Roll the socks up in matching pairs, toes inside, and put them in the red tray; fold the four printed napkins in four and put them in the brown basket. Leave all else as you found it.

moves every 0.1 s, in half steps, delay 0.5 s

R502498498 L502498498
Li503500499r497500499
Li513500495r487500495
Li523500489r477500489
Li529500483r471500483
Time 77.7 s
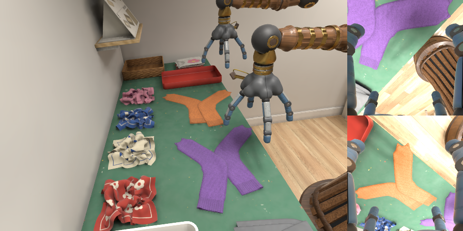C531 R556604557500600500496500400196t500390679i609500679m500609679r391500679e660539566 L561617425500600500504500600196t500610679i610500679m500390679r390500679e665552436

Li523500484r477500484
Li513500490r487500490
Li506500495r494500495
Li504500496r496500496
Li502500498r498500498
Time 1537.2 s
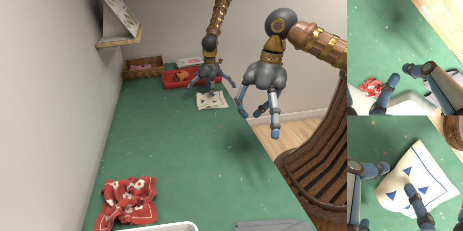C531 R536650551500600508508508401045t500445679i639500661m500510679r360500660e584517615 L555605415483598499598517508015t500505676i639500661m500471679r360500660e652572367

hold
hold
Rt500510503
Rt500510504
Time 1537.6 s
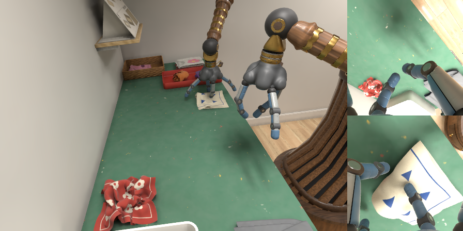C531 R537654551499600508508508401044t500445679i639500661m500509679r360500660e584520614 L555605415483598499598517508015t500505676i639500661m500471679r360500660e652572367

Rt500510503
Rt500511502
Rt500511502
Rt500511501
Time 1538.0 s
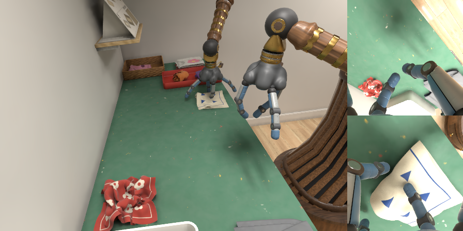C531 R537655551499600508508508401041t500447680i639500661m500508678r360500660e584520614 L555605415483598499598517508015t500505676i639500661m500471679r360500660e652572367

Rt500512500
Rt500513499
Rt500514499
Rt500517497
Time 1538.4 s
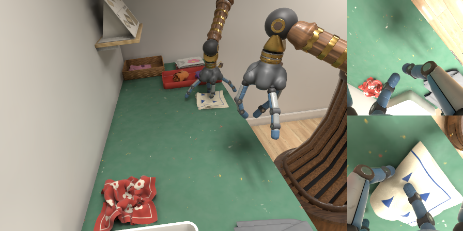C531 R537655551499600508508508401028t500461684i639500661m500509679r360500660e584520614 L555605415483598499598517508015t500505676i639500661m500471679r360500660e652572367

Rt500517496
hold
hold
Rt500508497
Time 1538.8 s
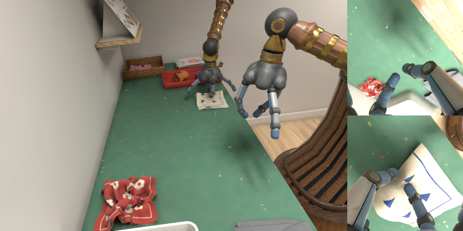C531 R536654553499600509508509401022t500468687i639500661m500509679r360500660e584520614 L555605416483598499598517508015t500505676i639500661m500471679r360500660e652572367

Rt500508497
hold
hold
Rt500508497
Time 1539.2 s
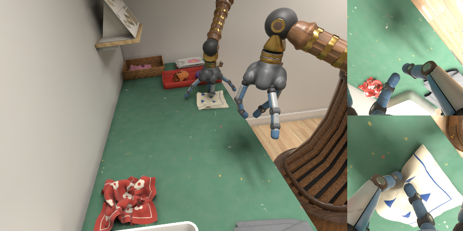C531 R536654552499600509508510401012t500478685i639500661m500510679r360500660e584520614 L555605416483598499598517508015t500505676i639500661m500471679r360500660e652572367

Rt500509497
Rt500510497
Rt500511496
Rt500511496
Rt500511496
Rt500511496
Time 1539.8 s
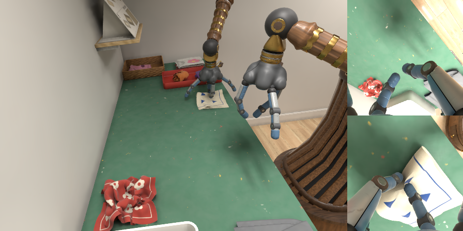C531 R536654552499600509508509401009t500481684i639500661m500510679r360500660e584520614 L555605415483598499598517508015t500505676i639500661m500471679r360500660e652572367

Rt500512495
R504504498t500512494
Rt500512494
hold
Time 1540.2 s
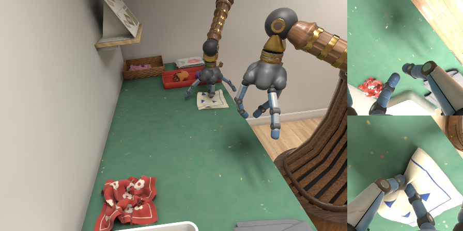C531 R536654552499600509508509401003t500488683i639500661m500510679r360500660e584520614 L555605415483598499598517508015t500505676i639500661m500471679r360500660e652572367

Rt500511495
Rt500508494m501490494
Rt500502497
Rt500501497m501490494
Rt500505494m501490493
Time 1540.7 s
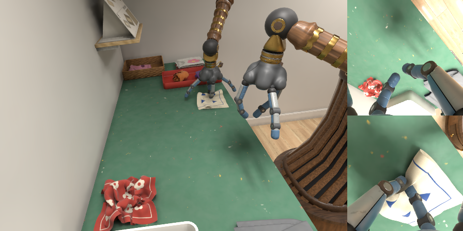C531 R536654552499600508508508401002t500490683i639500661m499511680r360500660e584520614 L555605415483598499598517508015t500505676i639500661m500471679r360500660e652572367

Rt500507493
Rt500511490m501491493
Rt500518486m501490493
Rt500513493m501490493
Rt500511495
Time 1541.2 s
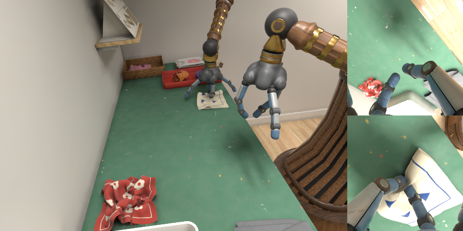C531 R536655551499600508508508401001t500487681i639500661m499508677r360500660e584520614 L555605415483598499598517508015t500505676i639500661m500471679r360500660e652572367

Rt500510496
Rt500509496
hold
hold
R502488500498500500500
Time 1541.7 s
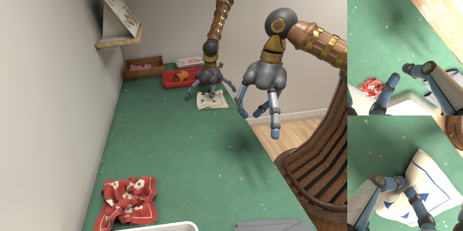C531 R537655551499600508508508401000t500488679i639500661m499508675r360500660e584520614 L555605415483598499598517508015t500505676i639500661m500471679r360500660e652572367

R502476498e496484502
R502472498496500500500
R502472498496500498500
R502472498496500498500
R502474498496500500500
R502474498496500500500
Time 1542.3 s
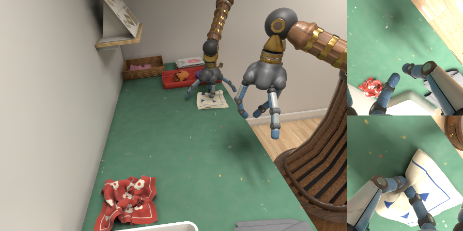C531 R537653551499600507508507401000t500488679i639500661m499508676r360500660e584518615 L555605415483598499598517508015t500505676i639500661m500471679r360500660e652572367

R502474498496500498500
R502472496494500498500
R500472496e500486506
R501472492498500500500e494480498
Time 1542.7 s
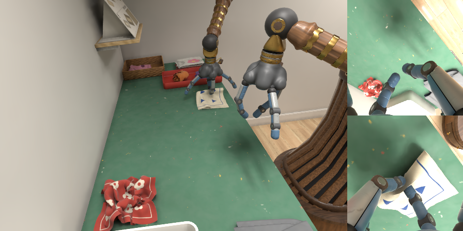C531 R537647550500600504508504400000t500488679i639500661m499508676r360500660e585515618 L555605415483598499598517508015t500505676i639500661m500471679r360500660e652572367

R503470486
R503468484
R505470482
R505470482
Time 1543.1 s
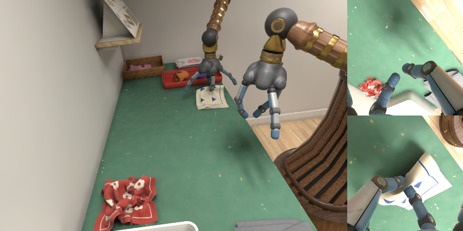C531 R537642550500600501508501400000t500488679i639500661m499508676r360500660e586512621 L555605415483598499598517508015t500505676i639500661m500471679r360500660e652572367

R503470486
R501480492
hold
hold
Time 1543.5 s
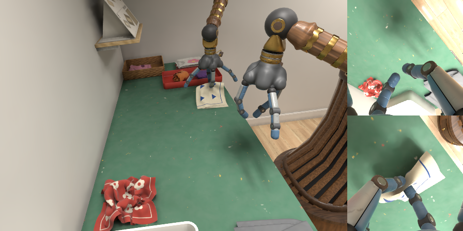C531 R537635547500600500508500400000t500488679i639500661m499508676r360500660e585508620 L555605415483598499598517508015t500505676i639500661m500471679r360500660e652572367

hold
hold
R504486494
R505472486
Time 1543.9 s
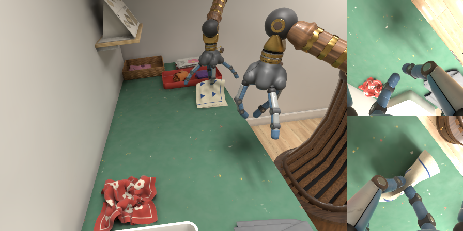C531 R537631544500600500508500400000t500488679i639500661m499508676r360500660e584506620 L555605415483598499598517508015t500505676i639500661m500471679r360500660e652572367

R503468484
R503470486e491482491
R503468486e491480491
R503468486e493486492
R501468492e496486496
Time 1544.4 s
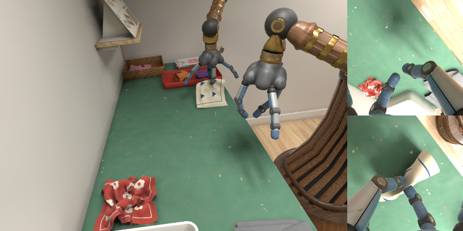C531 R537629543500600500508500400000t500488679i639500661m499508676r360500661e584504620 L555605416483598499598517508015t500505676i639500661m500471679r360500660e652572367

R500468498e498482500
R500470500
R500470500
R500468502
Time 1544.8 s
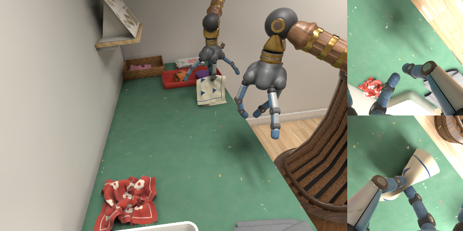C531 R537622540500600500508500400000t500488679i639500661m499508676r360500661e583500619 L555605415483598499598517508015t500505676i639500661m500471679r360500660e652572367

R500468502500502500500
R498476506500510500500
R497484512500518500500
R497486514500522500500e502492504
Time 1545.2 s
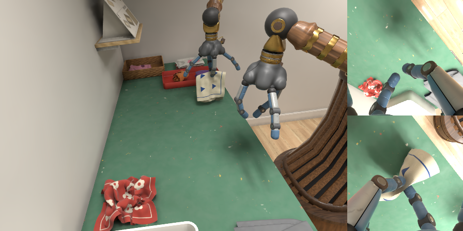C531 R537616539500600500508500400000t500488679i639500661m499508676r360500661e583496619 L555605415483598499598517508015t500505676i639500661m500471679r360500660e652572367

R497486514500522500500
R495486514500522500500
R495488514500522500500
R497486514500522500500
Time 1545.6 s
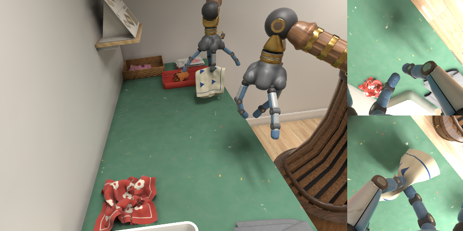C531 R536610540500600500503500400000t500488679i639500661m499508676r360500661e584493621 L555605415483598499598517508015t500505676i639500661m500471679r360500660e652572367

R497486512500522500500
R497486512500522500500e502492504
R497486514500522500500
R497486514500522500500
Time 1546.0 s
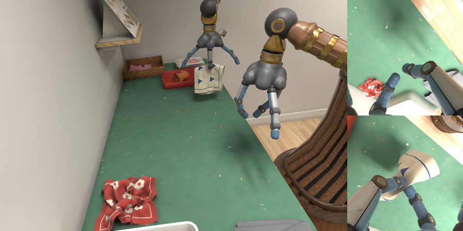C531 R535607543500600500486500401000t500488679i639500661m499508676r360500661e585492623 L555605415483598499598517508015t500505676i639500661m500471679r360500660e652572367

R495486512500522500500
R495486514500522500500
R497486514500522500500
R497486514500522500500
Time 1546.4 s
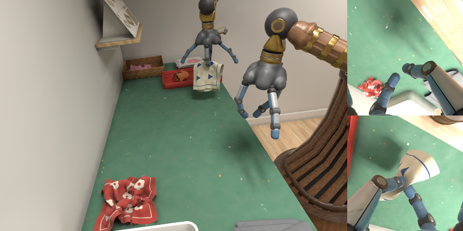C531 R534604546500600500469500405000t500488679i639500661m500508676r360500661e587490625 L555605416483598499598517508015t500505676i639500661m500471679r360500660e652572367

R497486512500522500500e500492500
R497486512500522500500
R497486514500522500500
R497492516500524500500
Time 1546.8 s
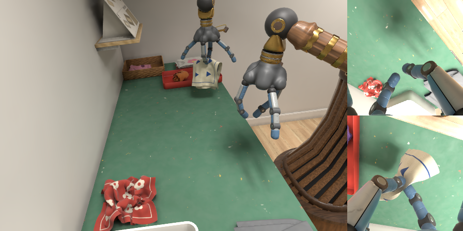C531 R532602549500600500453500412000t500488679i639500661m500508676r360500661e588489627 L555605415483598499598517508015t500505676i639500661m500471679r360500660e652572367

R495494520500524502500
R497498520500522500500
R499498520500520500500
R497498520500522500500e502498502
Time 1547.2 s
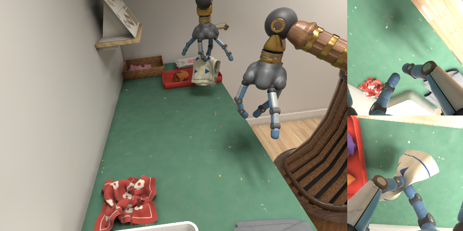C531 R531599552500600500438500421000t500488679i639500661m500508676r360500661e589487629 L555605415483598499598517508015t500505676i639500661m500471679r360500660e652572367

R497498520500522500500
R497496520500522500500
R497496520500522500500
R499498520500522500500
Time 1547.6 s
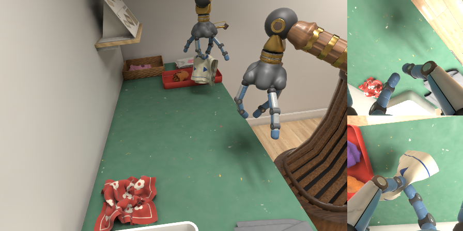C531 R530598556500600500425500434000t500488679i639500661m500508676r360500661e592488631 L555605416483598499598517508015t500505676i639500661m500471679r360500660e652572367

R499498520500522502500
R497498520500522502500
R499498518500522500500e500500500
R499498518500522500500
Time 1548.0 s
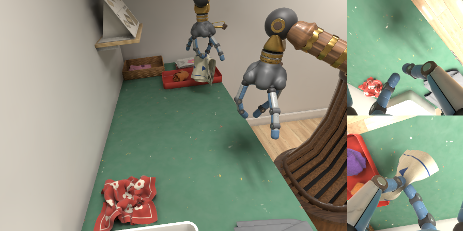C531 R529598560500600500415500447000t500488679i639500661m500508676r360500661e593487633 L555605415483598499598517508015t500505676i639500661m500471679r360500660e652572367

R497498520500522500500
R497498520500522500500
R497496520500524500500
R497496520500524500500
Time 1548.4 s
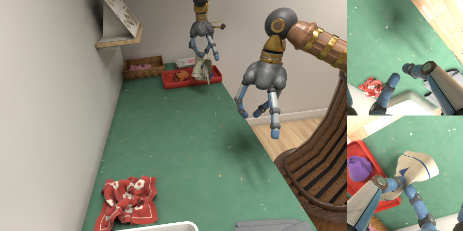C531 R528598565500600500407500463000t500488679i639500661m500508676r360500661e595487635 L555605416483598499598517508015t500505676i639500661m500471679r360500660e652572367

R499498518500520500500
R501498510500512500500
hold
hold
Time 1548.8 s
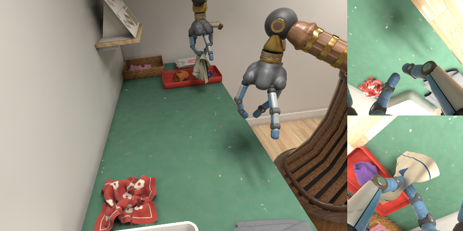C531 R527598569500600500402500480000t500488679i639500661m501508676r360500661e597487637 L555605416483598499598517508015t500505676i639500661m500471679r360500660e652572367

hold
hold
hold
hold
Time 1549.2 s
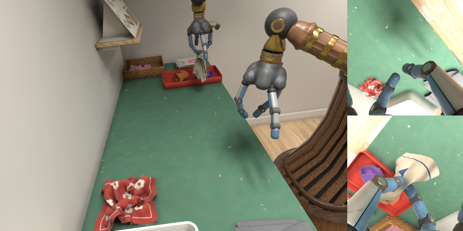C531 R527597572500600500400500492000t500488679i639500661m501508676r360500661e598487638 L555605416483598499598517508015t500505676i639500661m500471679r360500660e652572367

hold
hold
hold
hold
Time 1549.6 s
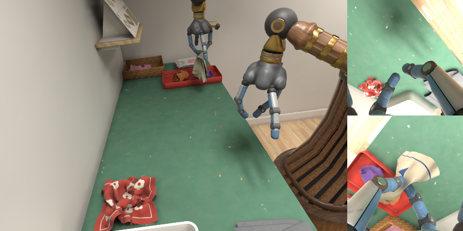C531 R527597572500600500400500492000t500488679i639500661m501508676r360500661e598487638 L555605416483598499598517508015t500505676i639500661m500471679r360500660e652572367

hold
hold
hold
hold
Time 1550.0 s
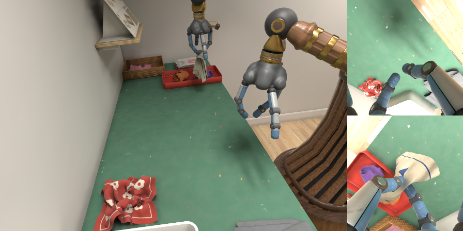C531 R527597572500600500400500492000t500488679i639500661m501508676r360500661e598487638 L555605416483598499598517508015t500505676i639500661m500471679r360500660e652572367

hold
hold
hold
Ri489500508r501500500
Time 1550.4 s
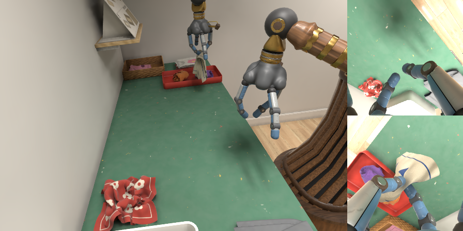C531 R527597572500600500400500492000t500488679i639500661m501508676r360500661e598487638 L555605416483598499598517508015t500505676i639500661m500471679r360500660e652572367

Ri484500510r514500509
Ri484500510r516500510
Ri483500509r516500510
Ri483500508r517500508
Ri484500506r517500508
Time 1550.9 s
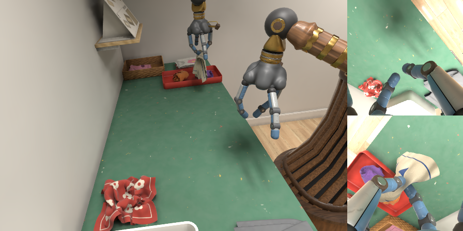C531 R527597572500600500400500492000t500488679i637500662m501508676r360500661e598487638 L555605416483598499598517508015t500505676i639500661m500471679r360500660e652572367

Ri488500504r517500507
Ri492500502r514500504
Ri493500501
Ri494500500r507500501
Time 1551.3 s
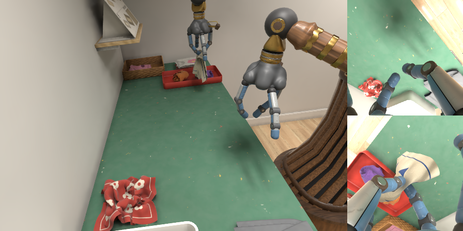C531 R527597572500600500400500492000t500488679i616500675m501508676r379500672e598487638 L555605416483598499598517508015t500505676i639500661m500471679r360500660e652572367

Ri494500500r507500500
Ri494500500r507500500
Ri494500500r506500500
B503495500
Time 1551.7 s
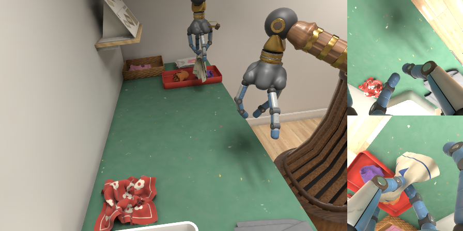C531 R527597572500600500400500492000t500488679i602500679m501508676r398500679e598487638 L555605416483598499598517508015t500505676i639500661m500471679r360500660e652572367

B510485500
B517475500
B524467500
B529459499
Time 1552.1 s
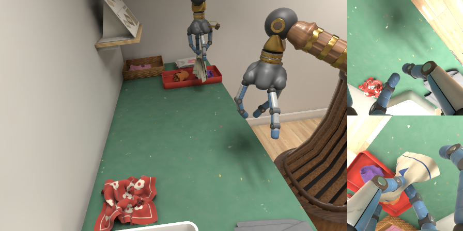C531 R527597572500600500400500492000t500488679i595500679m501508676r406500679e598487638 L555605416483598499598517508015t500505676i639500661m500471679r360500660e652572367

B533453499
B535450500
B536448500
B536449500
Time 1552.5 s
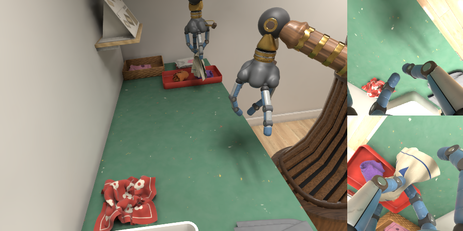C531 R520597581500600500400500492000t500488679i593500679m501508676r407500679e591488647 L548605424482598499598518508015t500505676i639500661m500471679r360500660e644572376

B535451500
B531455500
B527462500
B521470500
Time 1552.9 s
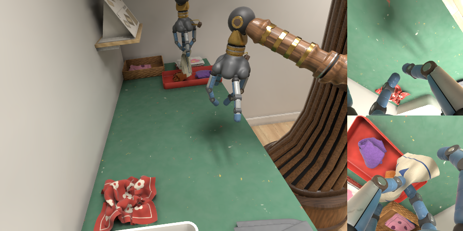C531 R503598603500600500400500492000t500488679i593500679m501508676r407500679e574487668 L531605446483598499598517508015t500505676i639500661m500471679r360500660e627572397

B515479499
B508489500
hold
hold
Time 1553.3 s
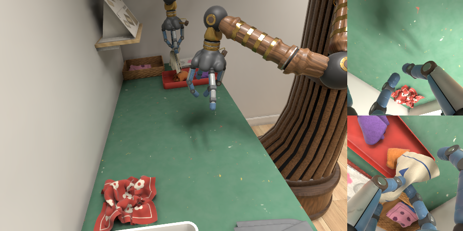C531 R487598622500600499400500492000t500488679i593500679m501508676r407500679e559487687 L515605465483599499598517508015t500505676i639500661m500471679r360500660e612572416

hold
hold
hold
hold
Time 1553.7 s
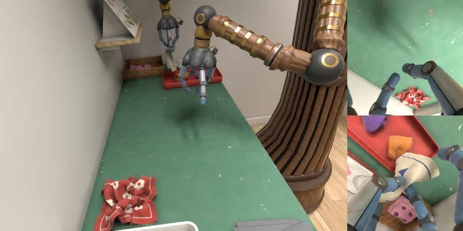C531 R483598628500600499400500492000t500488679i593500679m501508676r407500679e555487693 L511605471483598499598517508015t500505676i639500661m500471679r360500660e608572422

hold
hold
hold
hold
